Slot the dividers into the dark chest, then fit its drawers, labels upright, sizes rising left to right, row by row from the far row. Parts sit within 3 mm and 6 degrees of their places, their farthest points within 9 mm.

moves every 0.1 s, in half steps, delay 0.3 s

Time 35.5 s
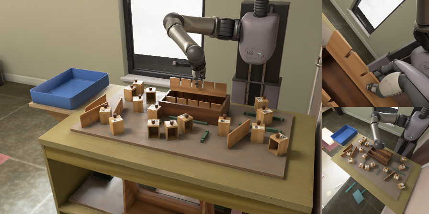C527 R535647584500600503535497594000t512531604i520544605m505544606r491536547e511588627

Rt500510497
Ri499495498m499495497
hold
R502500500500502500500
R502498502500506500500t500510497i499496499
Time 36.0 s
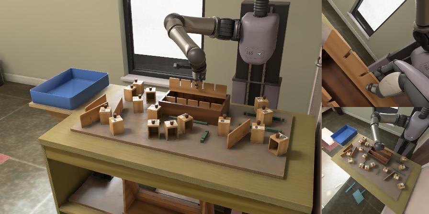C527 R535648584499600506534495594001t512530605i519544605m506544606r491536547e511588626

R502502502502508500500
R502504502502506502500i499496498
R504508500t501509497
R504510500502500504500
R504510500
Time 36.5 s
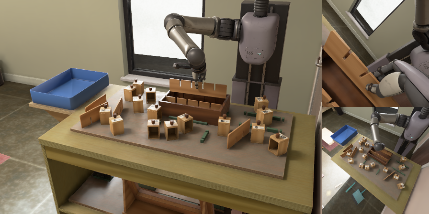C527 R535648584500600506536494593001t512531605i520545606m505544605r491536547e511588626

R504506500500500502500
R504506500498500498500
R502508500498500494500
R502510500498500494500
hold
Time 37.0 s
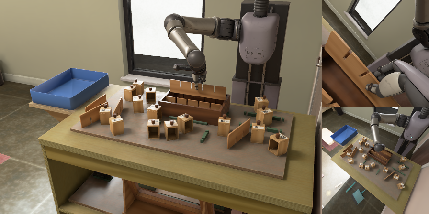C527 R535650584498600507537494593001t513531605i520545605m505544605r491536547e511589625

hold
hold
R502500500498498504500
R502492500496498508500
hold
hold
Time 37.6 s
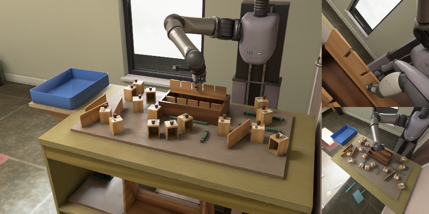C527 R535651584501600506537494593001t513531604i520544605m505544605r491536547e511589626

hold
hold
hold
R502496502498500498500
R500494502496500496500
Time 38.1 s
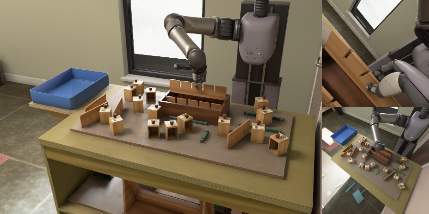C527 R535650584497600504536497593001t513530604i520545605m505544605r491536547e511588626

R500498502
R500502502496500496500
R500506502
R500506502500500500500
R502506502502500504500
R504508500502500508500
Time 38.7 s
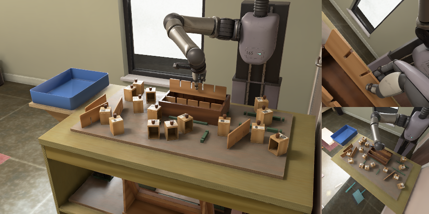C527 R535650584499600502536498593001t513530604i520545605m505544605r491536547e510588628

R504508500
hold
hold
hold
hold
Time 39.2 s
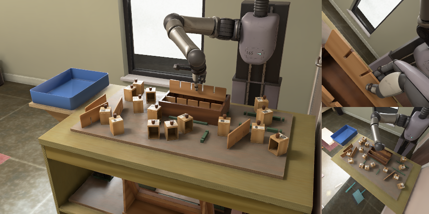C527 R535652584496600503536498593001t513530604i520545605m505544605r491536547e511588627

R502496500t500505499i499498500m500498499
R502494500t501500500i500499500m500499500
Rt500499500i500501500m500502500
R500496502t500497500i500503500m500503500
R488496507t500497500i500504500m500504500
R473496514500502498500t500496500i500505500m500504500
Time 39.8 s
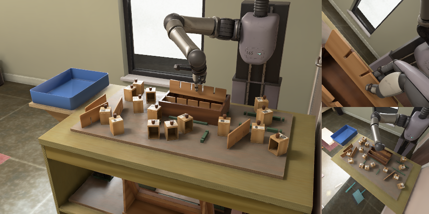C527 R535651584496600503536499593003t513529605i520545605m505545606r491536547e511588627

R443496525498504498500t500499500i500504500m500505500r500499503
R418496535498506496500i500503500r500499504
R402494542496506496500i500502500r500500505
R398494544496506496500r500499505
R414494539r500499504
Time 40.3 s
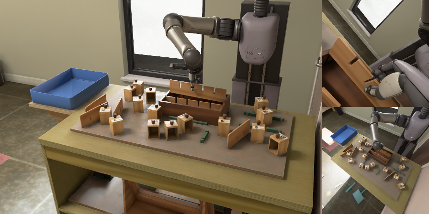C527 R527651587497600502538499593012t512526605i520551605m505551605r491535549e509589632

R438496530498504498500t500506500i500496500m500495500r500499504
R465498516i500495500
R484500507t500506500i500495500m500494500
Rt500506500i500495500m500494500
Rt500501500i500495500m500499500
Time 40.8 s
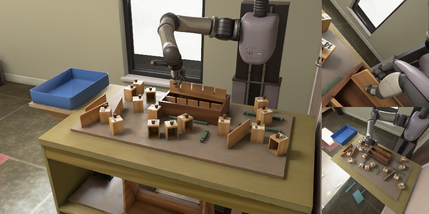C527 R511650594500600500541500591007t512530605i520549605m505548606r491534555e506591642

R502504500t501504499i500497500m500498499
R502510500t501511496i499497498m500496497r500500499
R502514500t502518493i498495497m500493496r500500497
R502514500t502520491i498493496m499491495e498512500
Rt502518492i498492496
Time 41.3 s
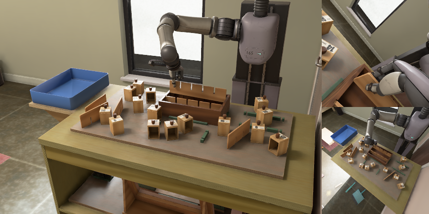C527 R510651595500600500541500591002t512531605i521546606m505546606r491534556e506591643

Rt502517493r500500498
Rr500500498
Ri498492497r500500498
hold
Rr500500498
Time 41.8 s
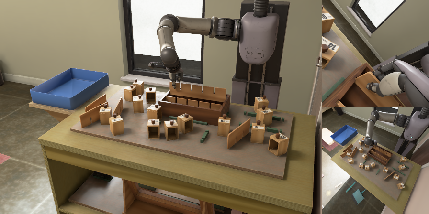C527 R510653595500600500541500591000t512533604i520546605m504546605r491534551e506592643

Rt501509497i499496499m500495498r500500499
R502496500t501500500i500500499m500499500r500500501
R502494500t500499500i500501500m500502500
Rt500498500i500503500m500503500r500500501
R510496497t500497500i500504500m500504500
R524498491t500495500i500505500m500504500r500500501
R549498479t500496500i500503500r500500503
R578498467
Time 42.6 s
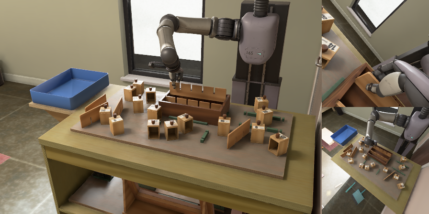C527 R510652595500600500541500591005t512530605i520548605m504548606r491534551e506592643

R604496454r500500503
R621496447m501501499
R631496442t501500500
R635496442m501500500e531490414
R633496444e535496414
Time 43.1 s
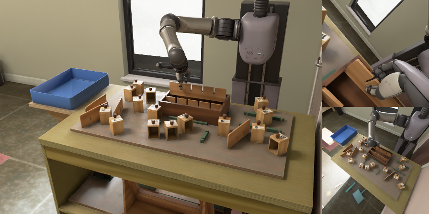C527 R523652589500600500541500591013t512526605i520552605m504552606r491534554e508590634

R629496447500498498500
R612498454
R586498463
R557498477t500506500i500496500m500495500
R531500488
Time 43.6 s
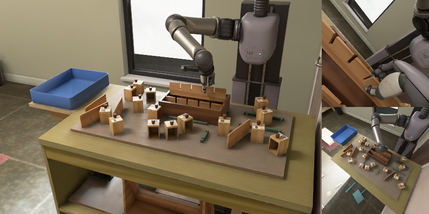C527 R549652577500600500540500591013t513526605i520552605m506552605r491534555e515588617

Rt500506500i500495500m500494500
Rt500506500i500495500m500494500
R502502500t500502499i500495500m500499499
R502504500t500503499i500499500m499498499
R502506500t501510496i499497498m499495497
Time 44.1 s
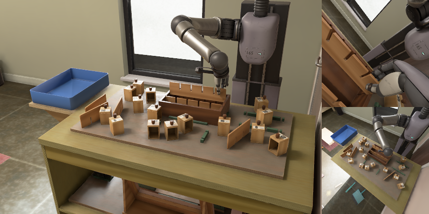C527 R558652573500600500540500592003t513531605i520548605m506547606r491534555e519588612

R502508500t501517494i498495497m499492497r500500497
Rt502520492i498493496m499491495
R502504500t502518493
Ri498492497r500500498
Rm500491496r500500498
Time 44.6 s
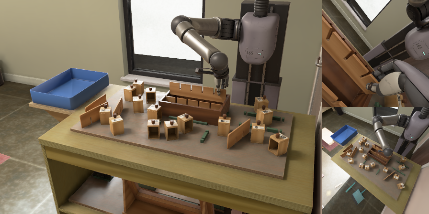C527 R558653573500600500540500592001t513533605i520546605m505546606r491534554e519588612

Rr500500498
hold
Rt501513495i499494498m500493497r500500499
R502498500t500505499i500498500m500498499
R502494500t500499500i500501500m500501500r500500501
Rt500498500i500502500m499502500
R500496502t500497499i500503499m499503499
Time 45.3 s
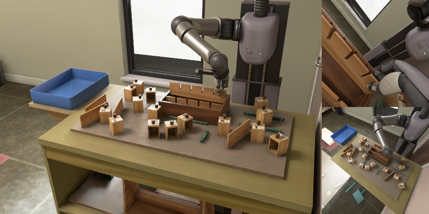C527 R558653573500600500540500592001t512533605i519546605m505546606r491534550e519588612

R490496507t500496500i500504500m499504500
R475498515t500495500i500504500m500504500r500500502
R447498527t500497500i500502500m501503500r500500503
R422500537r500500504
R406500543
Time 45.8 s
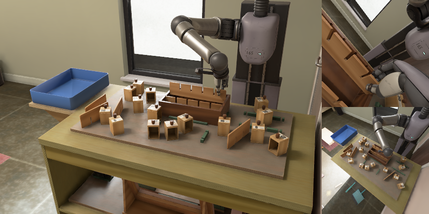C527 R557653573500600500540500592009t512529605i519550605m504550606r491534551e518588613

R402500546
R418498541e471512560
R440498529t500504500i501498501m500496500
R467500516t500505500i501497501m500495500
Rt500505500i500496500m500495500
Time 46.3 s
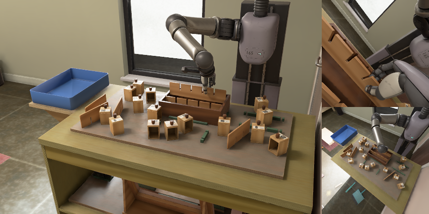C527 R541653581501600500540500592013t512527604i519551605m505552605r491534555e511588625

Rt500505500i500493500m500495500
R502502502t500505500i500494500m500495500
R502508502t501500500i500494500m500499500
R502518502t501507497i499497498m500497498
R502534500t502515494i498495496m499495496r500500498
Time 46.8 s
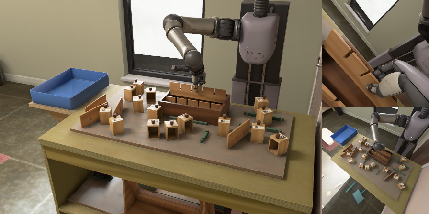C527 R535653584500600500540500592003t512531605i520547606m505547606r491534555e510590629

R500548500t503520492i498494496m499493496
R500554500i498493496r500500497
R502552500i498492496m500493497
R502544500i498491497m500492497r500500498
R502534500r500500498
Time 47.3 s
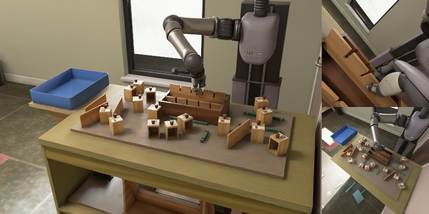C527 R534658584500600500540500592000t512533604i520546605m505546605r491534553e510592627

hold
Rt502518493r500500498
hold
Rr500501498
hold
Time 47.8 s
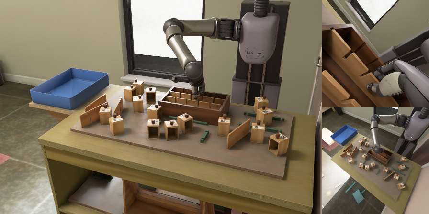C527 R534665584500600500540500592000t512533604i521545606m505545605r491534551e510594626

hold
R502504500t501509497i499496498m500496498
R502500500t500501500i500499500m500499500r500499501
Rt500499500i500502500m500502500
R502498500t500497500i500503500m500503500
R502494500t500496500i500504500m500504500
R502488500t500495500i500506500m500505500r500500501
R502474502t500497500r500500504
R504460500500502500500i499502500r500500505
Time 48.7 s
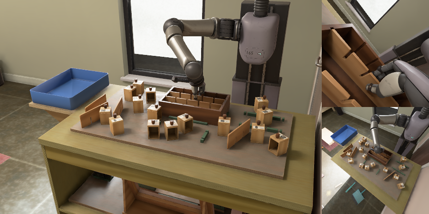C527 R534665584500600500540500592006t512529605i521548606m506548605r491534549e510594626

R508434492500508500500
R513416477500518500500r500500503e502476506
R525416452500538500500
R538434430500558500500
R549458411500572500500
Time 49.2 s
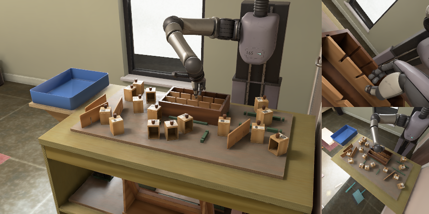C527 R535656583500600500543500590013t512527605i520552606m506552605r491534554e510590627

R553478403500580500500
R554492399500582500500
R552498399500584500500
R554500399498584500500
R554500399498584502500
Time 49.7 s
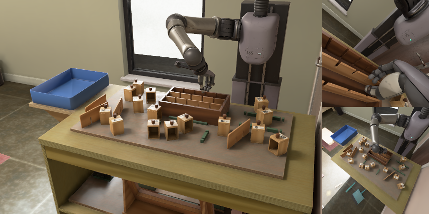C527 R543647566500600500579500561013t512526605i520552606m506552605r491534555e514588619

R554500401498584502500e520504467
R554500401498582500500
R552500401498582500500
R552500399498584500500
R554502399498584500500
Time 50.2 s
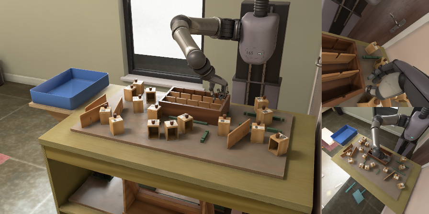C527 R554647546500600500600500507013t512526605i520552606m506552605r491534555e519588611

R554504401498582500500
R551510407498576500500
R543514419498568500500
R533522440498552500500
R522526461498534502500
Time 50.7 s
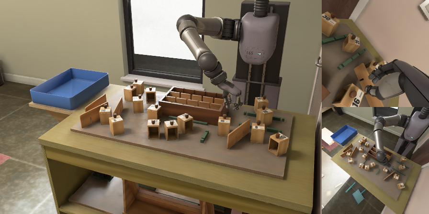C527 R564648525500600501588500452013t512526605i520552606m506552605r491534555e527585603

R511520479
hold
hold
hold
R502500502500500500500
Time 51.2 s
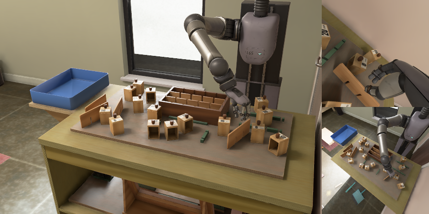C527 R568652517500600500573500432013t512526605i520552606m506552605r491534555e533584598

hold
R502498502
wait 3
R504508502
R504520502
R504538502
R502550502
R502556502
